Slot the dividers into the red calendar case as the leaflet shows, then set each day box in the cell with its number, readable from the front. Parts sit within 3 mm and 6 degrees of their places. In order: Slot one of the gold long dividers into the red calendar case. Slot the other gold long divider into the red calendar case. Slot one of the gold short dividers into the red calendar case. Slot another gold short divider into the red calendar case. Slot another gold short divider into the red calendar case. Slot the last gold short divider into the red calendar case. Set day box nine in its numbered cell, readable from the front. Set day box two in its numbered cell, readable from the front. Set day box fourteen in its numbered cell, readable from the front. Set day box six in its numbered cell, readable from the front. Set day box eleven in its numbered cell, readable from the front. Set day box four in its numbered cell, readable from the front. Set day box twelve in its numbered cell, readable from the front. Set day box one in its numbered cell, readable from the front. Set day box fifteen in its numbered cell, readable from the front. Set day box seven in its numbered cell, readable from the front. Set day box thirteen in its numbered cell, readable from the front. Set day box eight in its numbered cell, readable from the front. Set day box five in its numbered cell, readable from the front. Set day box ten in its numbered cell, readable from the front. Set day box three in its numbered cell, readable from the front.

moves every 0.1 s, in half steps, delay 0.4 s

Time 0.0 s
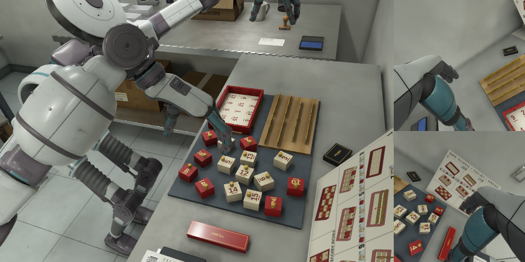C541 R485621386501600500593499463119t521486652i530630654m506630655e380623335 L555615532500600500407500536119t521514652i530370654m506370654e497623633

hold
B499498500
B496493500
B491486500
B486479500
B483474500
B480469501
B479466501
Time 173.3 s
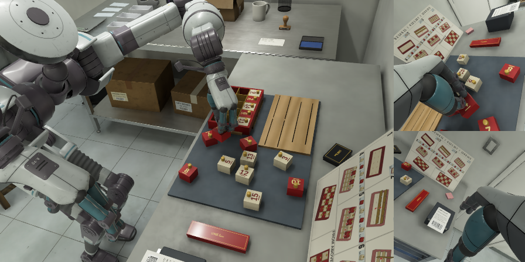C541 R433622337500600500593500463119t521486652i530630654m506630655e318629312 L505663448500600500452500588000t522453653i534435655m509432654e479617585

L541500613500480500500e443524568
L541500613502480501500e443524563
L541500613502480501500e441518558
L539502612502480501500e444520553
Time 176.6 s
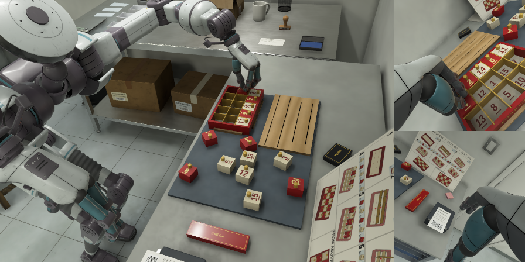C541 R433622337500600500593500463119t521486652i530630654m506630655e318629312 L530675518500600500419500559000t522453653i534435655m509432654e444633627

hold
hold
Lt500494498i499503499m500503499
Lt500499499i500498499m500499499
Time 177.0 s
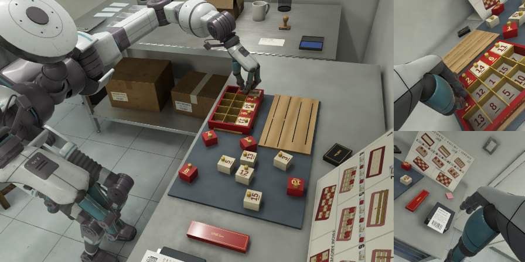C541 R433622337500600500593500463119t521486652i530630654m506630655e318629312 L530677518500600500419500559000t522452653i534435655m509432654e443634627

Lt500505500i501492500m500494500
Lt500506500i501491500m500493500
Lt500507501i500492501m500494501
hold
L500496500t500503501i499499500m500499500
L500488500
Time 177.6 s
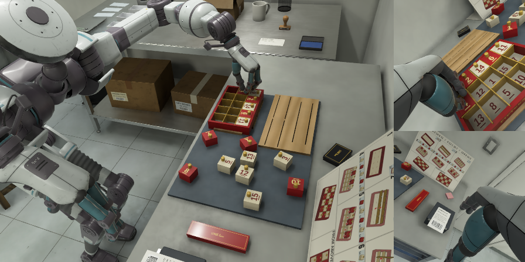C541 R433622337500600500593500463119t521486652i530630654m506630655e318629312 L530677518500600500419500559005t522455653i534430654m509428654e443634627

L499476493498498499500
L498464481500496500500t500499500
L495466455500492500500e529478476
L494480426500488500500e549470459
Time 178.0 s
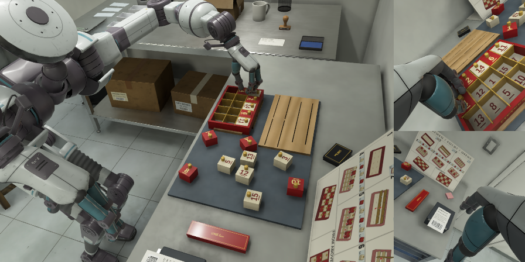C541 R433622337500600500593500463119t521486652i530630654m506630655e318629312 L530677518500600500419500559015t521461654i534425655m509424654e443634627

L489494399500482500500e567470444
L487500385502478501500e579470427
L487500376500478500500e584462414
L486500373500478500500
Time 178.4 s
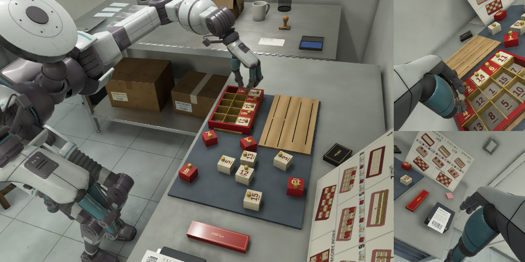C541 R433621338500600500593500463119t521486652i530630654m506630655e318629312 L529670511500600499417500555015t521460654i534425654m509424654e446631625

L486498373501478498500
L486500373501478498500e579464383
L486500373500478500500e572464379
L485498375500478500500e566470368
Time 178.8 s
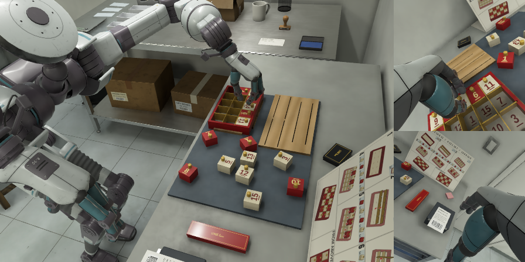C541 R433622337500600500593500463119t521486652i530630654m506630655e318629312 L526670484499600499408500540015t521460654i534425654m509424654e466623605

L485498375500476500500e558470366
L485502375501476498500e550472360
L486500373501478498500e542478354
L486504373500478500500e532482356
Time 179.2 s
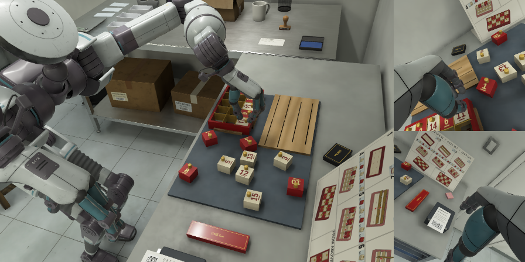C541 R433622337500600500593500463119t521486652i530630654m506630655e319629312 L524670460499600499404499526015t521460654i534425654m509424654e478617587

L487506385500480500500
L489512404501482498500
L493514432501486498500
L496508462
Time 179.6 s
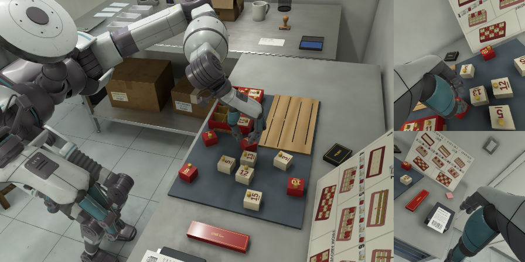C541 R433622337500600500593500463119t521486652i530630654m506630655e318629312 L520670434499600499400499509015t521460654i534425654m509424654e489612557

L499502484e500496487
hold
hold
hold
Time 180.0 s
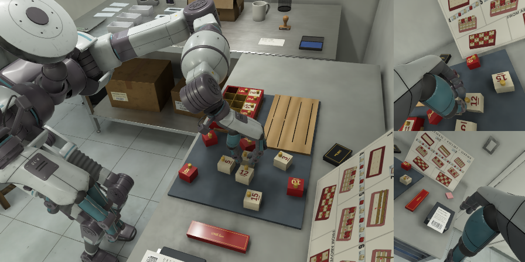C541 R433622337500600500593500463119t521486652i530630654m506630655e318629312 L518672416499600500400499497015t521460654i534425654m509424654e493611532

hold
L500506500
L500514500
L500520500
L500524500
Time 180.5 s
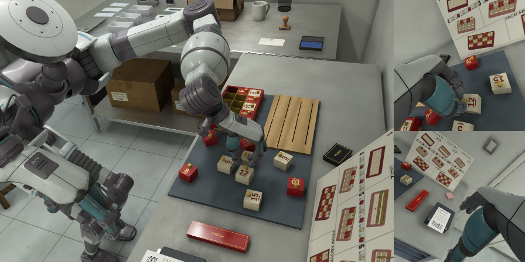C541 R433622337500600500593500463119t521486652i530630654m506630655e318629312 L518672415500600500400500498015t521460654i534425654m509424654e492611530

L500520500
L500514500
L500508500
hold
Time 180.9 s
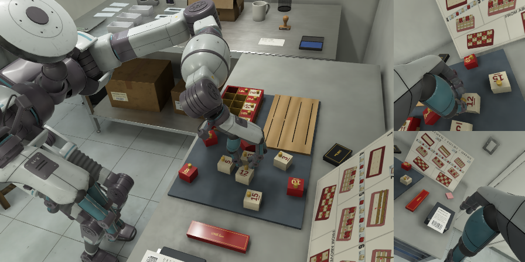C541 R433622337500600500593500463119t521486652i530630654m506630655e318629312 L518675415500600500400500497015t521460654i534425654m509424654e493612530

L500502500
Lt500495499i500503500m500503500
Lt500494499i500505500m500505500
Lt500494500m500505500
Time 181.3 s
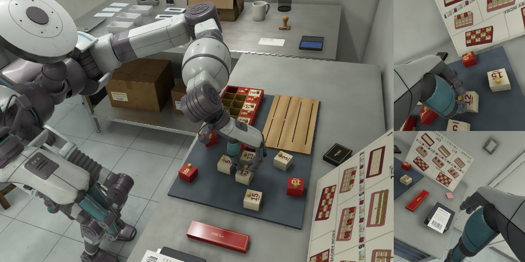C541 R433622337500600500593500463119t521486652i530630654m506630655e318629312 L518678415500600500400500497015t521460654i534425654m509424654e493614530

Lt500496500i500505500m500505500
Lt500501500i500505500m500505500
Li500505500m500502500
Lt500497499i500500499m500501499
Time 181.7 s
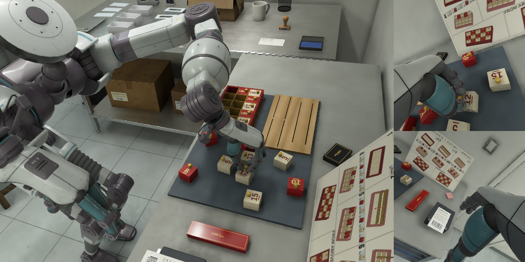C541 R433622337500600500593500463119t521486652i530630654m506630655e318629312 L518678415500600500400500498007t521455653i534428655m509428654e493614530

Lt500492498i500500499m500501499
Lt501489497i499501499m500503498
Lt501492498
Lt500495499
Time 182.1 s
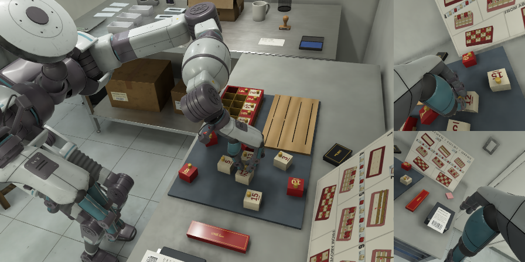C541 R433622337500600500593500463119t521486652i530630654m506630655e318629312 L518678415500600500400500497003t522456653i534433655m509431655e493614530

Lt500496499m499503499
hold
hold
L500494500
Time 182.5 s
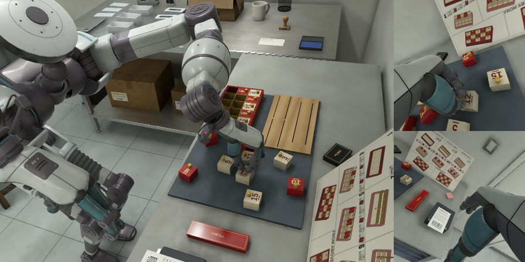C541 R433622337500600500593500463119t521486652i530630654m506630655e318629312 L518678415500600500400500498001t522453653i533432654m509431654e493614530

L500482500e497488501
L500458500e494474504
L500440504500502500500e492468512
L500438522500510500500e492472531
L505448545500520500500e491482565
L507472577500534500500e489502610
